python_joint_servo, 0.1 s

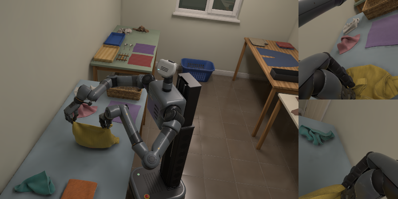R joints 64 49 -51 100 55 -76 44, 664 -88 1025, 0 -1 -100, 96 28 -1, 0, tips 16 37 124, 24 51 124, 6 50 126, -13 47 121. L joints 46 46 -32 130 78 -82 3, 453 12 1025, -1 0 -100, -27 96 0, 0, tips 16 -38 124, 24 -53 125, 6 -52 126, -13 -48 120. Torso joints 624. Base. Camera 692 1213 2098, -33 -75 -57, -94 34 9
right.servo_j([1.121, 0.848, -0.885, 1.749, 0.958, -1.320, 0.768])
right.gripper.move(0.000)
right.move_thumb(0.016, 0.037, 0.124)
right.move_index(0.024, 0.051, 0.124)
right.move_middle(0.006, 0.050, 0.126)
right.move_ring(-0.013, 0.047, 0.121)
left.servo_j([0.807, 0.809, -0.563, 2.271, 1.361, -1.437, 0.057])
left.gripper.move(0.000)
left.move_thumb(0.016, -0.038, 0.124)
left.move_index(0.024, -0.053, 0.125)
left.move_middle(0.006, -0.052, 0.126)
left.move_ring(-0.013, -0.048, 0.120)
torso.move(0.624)
base.move(0.000, 0.000, 0.000)

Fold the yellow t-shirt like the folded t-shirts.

right.servo_j([1.121, 0.765, -0.937, 1.668, 0.891, -1.271, 0.785])
right.move_thumb(0.020, 0.068, 0.110)
right.move_index(0.023, 0.035, 0.117)
right.move_middle(0.006, 0.038, 0.119)
right.move_ring(-0.012, 0.048, 0.120)
left.servo_j([0.725, 0.852, -0.552, 2.250, 1.355, -1.395, -0.041])
left.move_thumb(0.021, -0.070, 0.109)
left.move_index(0.023, -0.035, 0.117)
left.move_middle(0.006, -0.040, 0.120)
left.move_ring(-0.013, -0.048, 0.121)
